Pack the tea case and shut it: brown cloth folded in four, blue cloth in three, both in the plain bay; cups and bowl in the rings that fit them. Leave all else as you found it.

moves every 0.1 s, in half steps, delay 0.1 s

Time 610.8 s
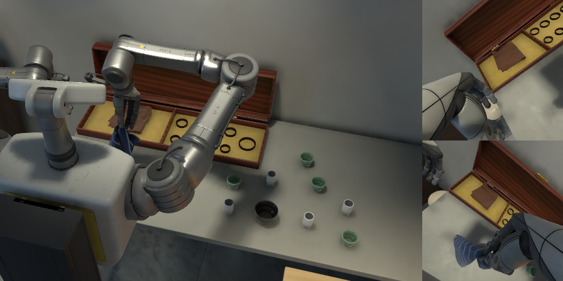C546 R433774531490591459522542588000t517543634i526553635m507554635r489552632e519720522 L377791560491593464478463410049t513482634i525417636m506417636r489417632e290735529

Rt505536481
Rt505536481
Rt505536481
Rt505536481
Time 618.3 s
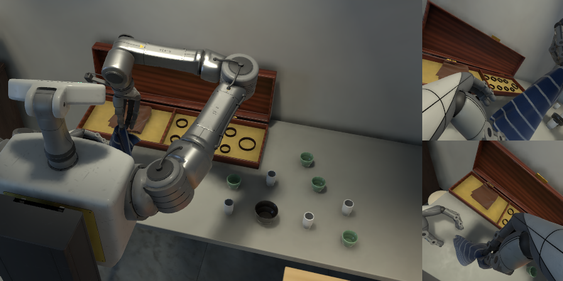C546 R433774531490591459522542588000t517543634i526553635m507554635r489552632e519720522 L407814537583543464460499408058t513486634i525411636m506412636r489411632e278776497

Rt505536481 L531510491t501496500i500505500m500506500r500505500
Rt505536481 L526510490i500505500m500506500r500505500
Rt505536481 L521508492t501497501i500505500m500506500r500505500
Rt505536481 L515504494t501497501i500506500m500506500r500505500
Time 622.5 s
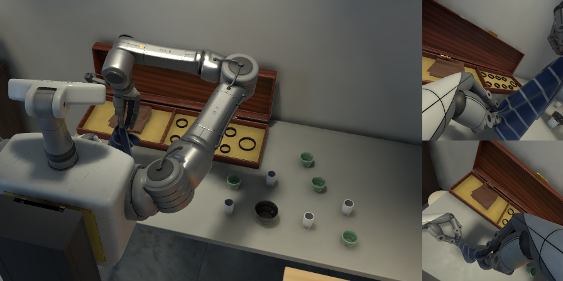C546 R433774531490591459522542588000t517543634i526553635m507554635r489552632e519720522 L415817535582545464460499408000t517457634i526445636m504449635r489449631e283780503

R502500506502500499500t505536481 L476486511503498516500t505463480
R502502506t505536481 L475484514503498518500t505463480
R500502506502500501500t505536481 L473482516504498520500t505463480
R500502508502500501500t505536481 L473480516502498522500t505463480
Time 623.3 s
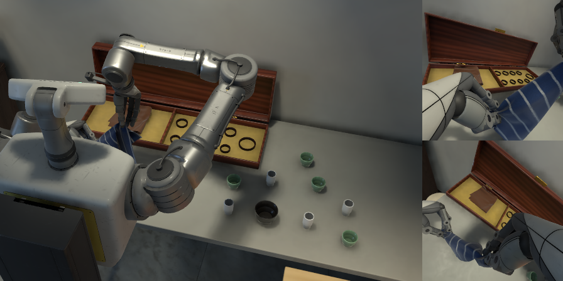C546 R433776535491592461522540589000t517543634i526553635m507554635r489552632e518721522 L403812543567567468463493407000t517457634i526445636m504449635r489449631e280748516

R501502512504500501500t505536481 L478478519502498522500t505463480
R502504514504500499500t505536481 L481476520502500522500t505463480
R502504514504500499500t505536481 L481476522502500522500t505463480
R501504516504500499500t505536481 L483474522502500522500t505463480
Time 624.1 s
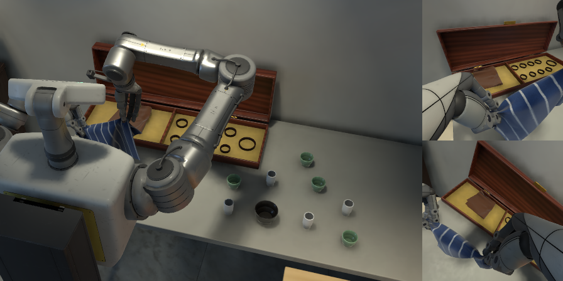C546 R433778544492593466522535591000t517543634i526553635m507554635r489552632e518722523 L393803553544585472469485406000t517457634i526444636m504449635r489449631e286719522

R504506520504500499500t505536481 L492472523502500522500t505463480e525452515
R504506520504500499500t505536481 L492474523502500522500t505463480e530452518
R504506520506500498500t505536481 L495474524502500522500t505463480
R506508519t505536481 L497476524503502524500t505463480
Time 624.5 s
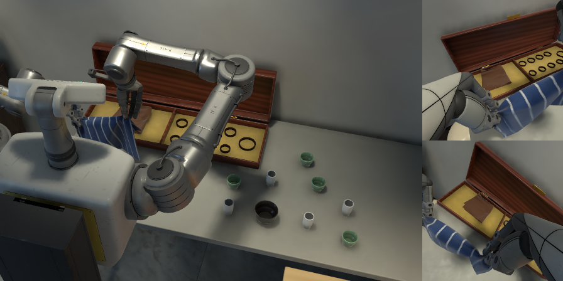C546 R433780549493594468522533592000t517543634i526553635m507554635r489552632e517722523 L391798559530591472472481406000t517457634i526444636m504449635r489449631e291708525

R506510519504500501500t505536481 L497474524503502524500t505463480
R506510521506500500500t505536481 L498474523502502522500t505463480
R506510521t505536481 L500474523502502522500t505463480
R504512522504500499500t505536481 L501476525502502522500t505463480
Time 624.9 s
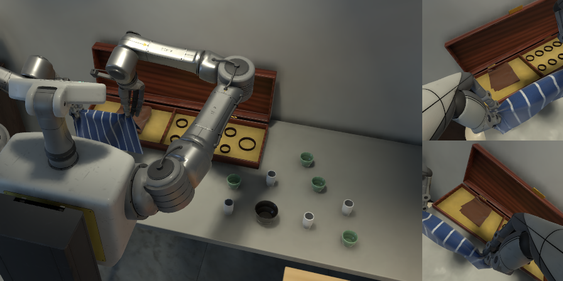C546 R434782554493595471522530593000t517543634i526553635m507554635r489552632e517723523 L389793564515595473474478406000t517457634i526444636m504449635r489449631e298699528

R506514521506500498500t505536481 L502476527502502522500t505463480
R506514519t505536481 L503478524502502520500t505463480
R505512517504500501500t505536481 L504480520503500518500t505463480
R503508512t505536481 L504484513502500514500t505463480e527492515
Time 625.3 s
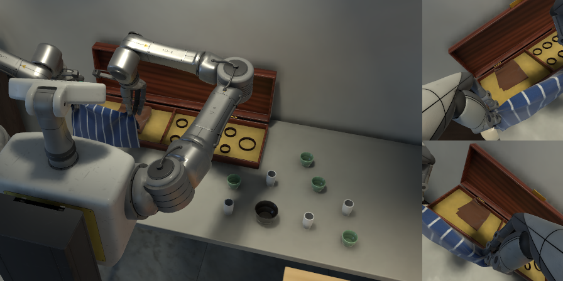C546 R435786559494596473523527594000t517543634i526553635m507554635r489552632e517725524 L388789570500597474476475406000t517457634i526444636m504449635r489449631e306692532

R504504507502500499500t505536481 L504488507501502510500t505463480e517502514
R503502503t505536481 L503492503t505463480e511504509
R502500499502500499500t505536481 L502496499501500502500t505463480
Rt505536481 Lt505463480
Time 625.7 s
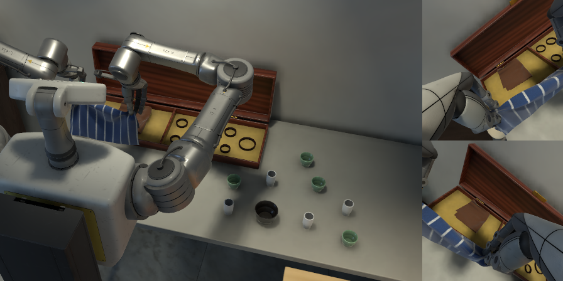C546 R436787561494597475523526594000t517543634i526553635m507554635r489552632e516726524 L389787572494597475477474406000t517457634i527444636m504449635r489449631e310690533

Rt505536481 Lt505463480
R501498498t505536481 L501498498t505463480
Rt505536481 Lt505463480
Rt505536481 Lt505463480
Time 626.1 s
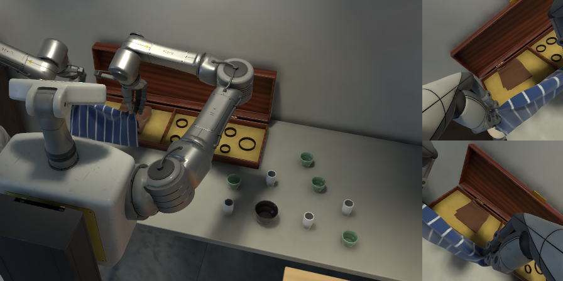C546 R436787561494597475523526594000t517543634i526553635m507554635r489552632e516726524 L389787572494597475477474406000t517457634i527444636m504449635r489449631e310690533

Rt505536481 Lt505463480
Rt505536481 Lt505463480
Rt505536481 Lt505463480
Rt505536481 Lt505463480
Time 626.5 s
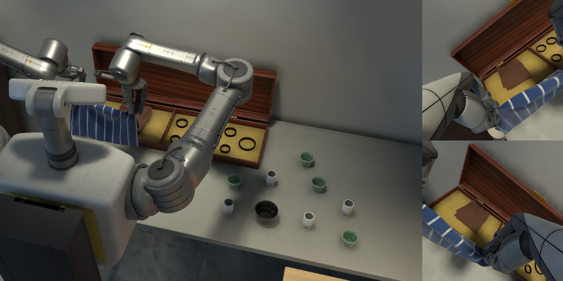C546 R436787561494597475523526594000t517543634i526553635m507554635r489552632e516726524 L389787572494597474477474406000t517457634i526444636m504449635r489449631e310690533

Rt505536481 Lt505463480
Rt505536481 Lt505463480
R503498503t505536481 L503498503t505463480
R505496511t505536481 L505500511502500499500t505463480
R508496519502500499500t505536481 L508502519t505463480
R509496524504500499500t505536481 L507502525502500499500t505463480
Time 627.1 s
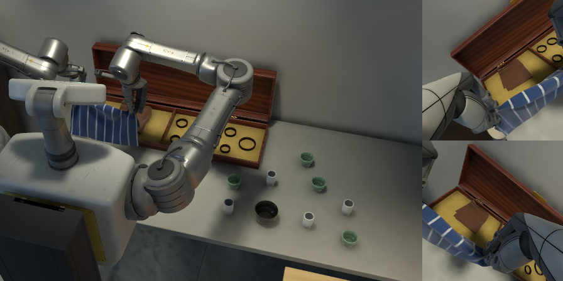C546 R436787562494597475523526594000t517543634i526553635m507554635r489552632e516726524 L389787574494597475477474406000t517457634i526444636m504449635r489449631e310691534

R510496528t505536481 L509502531504500499500t505463480
R511496530504500499500t505536481 L510502533t505463480
R510496533t505536481 L510502535504500501500t505463480
R510496535504502501500t505536481 L512502534506500500500t505463480
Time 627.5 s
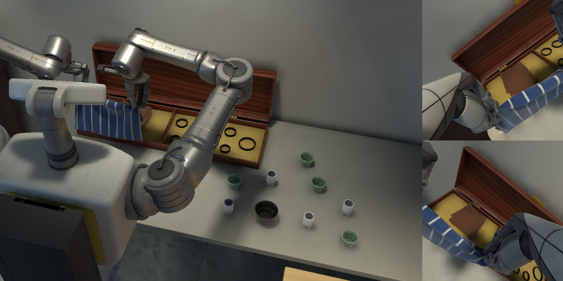C546 R438786569495597477523524594000t517543634i526553635m507554635r489552632e516725524 L390788581495597476477476406000t517457634i526444636m504449635r489449631e313692537

R511498532506500500500t505536481 L512504534t505463480
R511498532t505536481 L510504535504500499500t505463480
R512498534504500499500t505536481 L510504533504500499500t505463480e522504517
R511498532504502499500t505536481 L510504533506500498500t505463480
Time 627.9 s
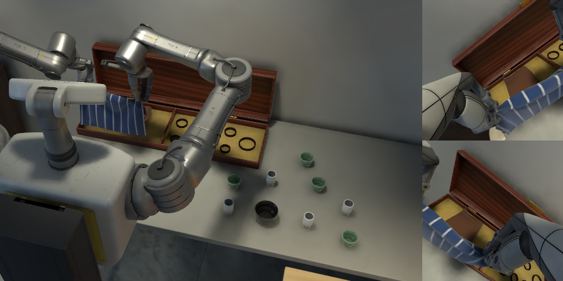C546 R440786578495598480523521595000t517543634i526553635m507554635r489552632e515725524 L393789590495598479477479405000t517457634i526444636m504449635r489449631e317694540

R510498533506500498500t505536481 L510502535506500498500t505463480
R510498533506500500500t505536481 L510504535506500498500t505463480
R510500535506500500500t505536481 L510502535506500498500t505463480
R512502534506500498500t505536481 L510504535506500498500t505463480
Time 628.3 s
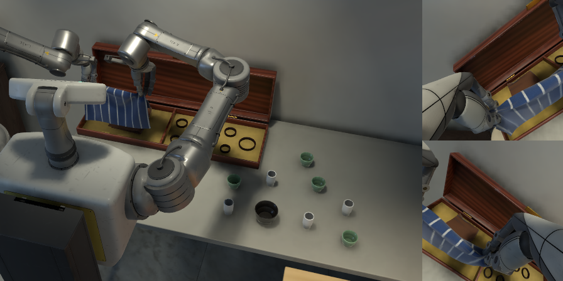C546 R442786585496598483523518596000t517543634i526553635m507554635r489552632e514726525 L395791598496598482477482404000t517457634i526444636m504449635r489449631e320696543

R512502534508500498500t505536481 L510504535506500498500t505463480
R510504533t505536481 L510504535508500500500t505463480
R509506531506500500500t505536481 L511504532508500500500t505463480e523512516
R511506530508500500500t505536481 L511508532506500498500t505463480e523512516
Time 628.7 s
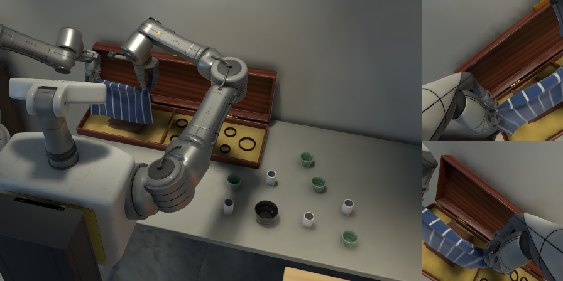C546 R444787593497599486523515596000t517543634i526553635m507554635r489552632e512726526 L396792605497599486476486404000t517457634i526444636m504449635r489449631e323698545

R510508528508500498500t505536481 L509510531506500498500t505463480e519516515
R507512525506500498500t505536481 L508514527506500498500t505463480
R506518519506500498500t505536481 L506516521506498498500t505463480
R506520515506500500500t505536481 L505518517506500498500t505463480
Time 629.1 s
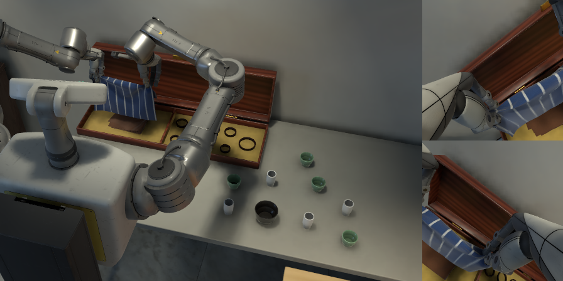C546 R446790600498599490523510597000t517543634i526553635m507554635r489552632e510728527 L398795612498599490476490403000t517457634i526444636m504449635r489449631e326700548

R505516511t505536481 L505516511t505463480
R504512507504500499500t505536481 L504514507504500499500t505463480
R502506501t505536481 L503506503t505463480
R501502498t505536481 Lt505463480
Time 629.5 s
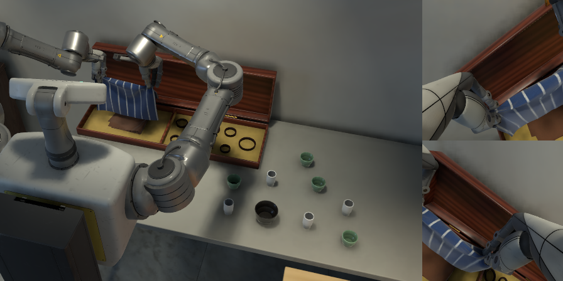C546 R446794603499600493523507597000t517543634i526553635m507554635r489552632e510730527 L399799616499600493476493403000t517457634i526444636m504449635r489449631e327705550

Rt505536481 Lt505463480
Rt505536481 Lt505463480
Rt505536481 Lt505463480
Rt505536481 Lt505463480
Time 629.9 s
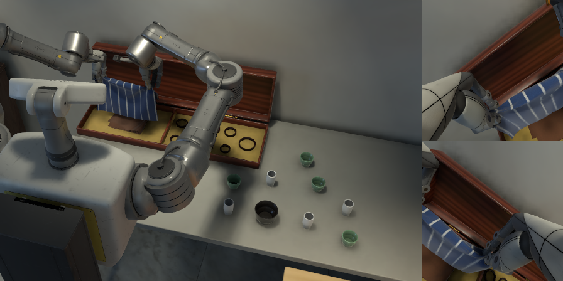C546 R446794603499600493523507597000t517543634i526553635m507554635r489552632e510731527 L399799616499600493476493403000t517457634i526444636m504449635r489449631e327705550

Rt505536481 Lt505463480
Rt505536481 Lt505463480
Rt505536481 Lt505463480
Rt505536481 Lt505463480
Rt505536481 Lt505463480
R500500494t505536481 L500500494t505463480
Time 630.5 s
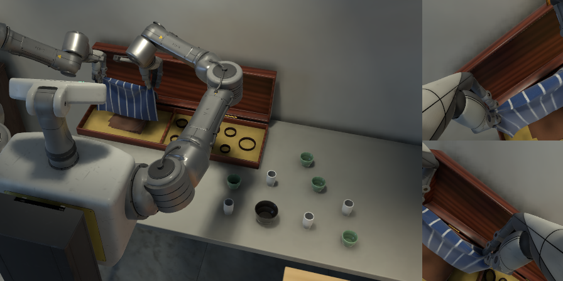C546 R446794603499600493523507597000t517543634i526553635m507554635r489552632e510731527 L399799616499600493476493403000t517457634i526444636m504449635r489449631e327705550

R499504488t505536481 L499504488t505463480
R499508482502500499500t505536481 L497510482502500499500t505463480
R498512480t505536481 L498512478t505463480
R497514476502500499500t505536481 L497514476502500499500t505463480
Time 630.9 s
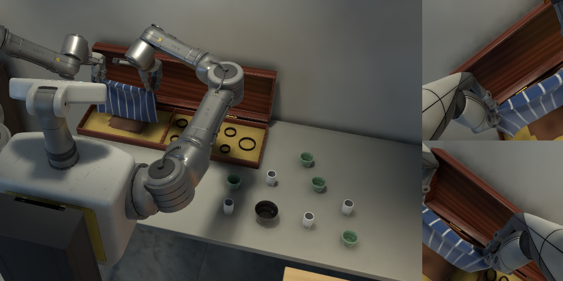C546 R446796600499600494523506597000t517543634i526553635m507554635r489552632e511731527 L399801613499600494476494403000t517457634i526444636m504449635r489449631e325706550

R497516474502500499500t505536481 L497516474502500501500t505463480
R497516474t505536481 L494516473t505463480
R497516474502500499500t505536481 L494514473502500499500t505463480
R494516473t505536481e506518498 L496516472t505463480e494510500
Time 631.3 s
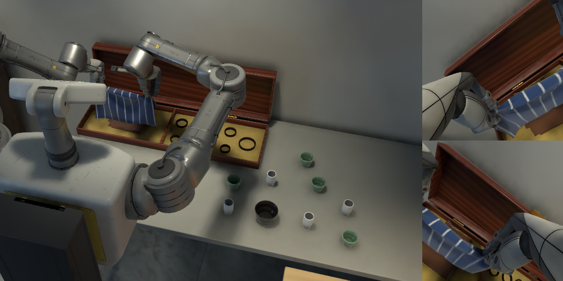C546 R445799596499600495523505597000t517543634i526553635m507554635r489552632e512732526 L398804609499600495476495403000t517457634i526444636m504449635r489449631e323709549

R494516473t505536481 L496518472502500499500t505463480
R495516474t505536481 L497516474t505463480
R497518476502500499500t505536481 L495516474t505463480
R495518476t505536481 L495518476t505463480
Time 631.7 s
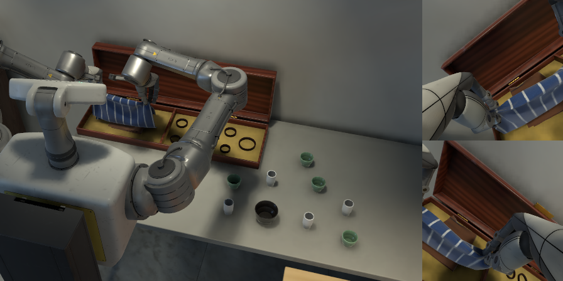C546 R443804590500600496523504597000t517543634i526553635m507554635r489552632e513735526 L396809603499600496476496403000t517457634i526444636m504449635r489449631e319712548

R497520476t505536481 L495520476t505463480
R498522478t505536481 L497522476t505463480
R498522478t505536481 L498522478t505463480
R496522480498500501500t505536481 L498522480t505463480
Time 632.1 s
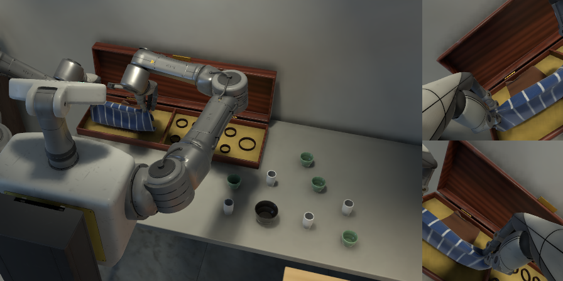C546 R442808587500600497523503597000t517543634i526553635m507554635r489552632e514737525 L395813599499600496476496403000t517457634i526444636m504449635r489449631e318715548

R497522482496500501500t505536481 L496522480498500501500t505463480
R497520484t505536481 L497520482496500501500t505463480
R498518486496500501500t505536481 L498518486496500501500t505463480
R499514490t505536481 L499514488496500501500t505463480
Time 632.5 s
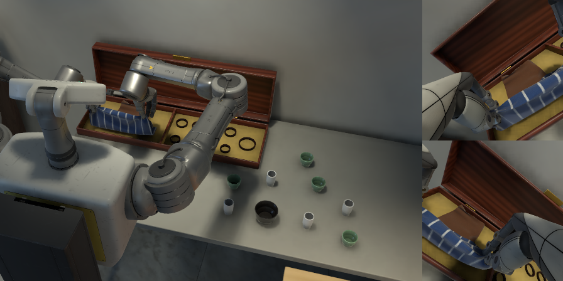C546 R441813583499600495523505597000t517543634i526553635m507554635r489552632e514739525 L394818596499600495476494403000t517457634i526444636m504449635r489449631e317718549

R502510491t505536481 L500510492t505463480e510502505
R502506493t505536481 L500506494t505463480
Rt505536481 Lt505463480
Rt505536481 Lt505463480
